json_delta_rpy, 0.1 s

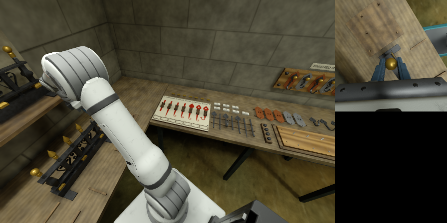R 638 -8 267, -3 -26 -97, -100 7 1, 26. Base. Camera -21 89 774, 48 -53 -70, -74 -67 0

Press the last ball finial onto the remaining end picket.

{"arm": {"position": {"x": 1.5, "y": 3.7, "z": -1.4}, "grip": 0.00}}
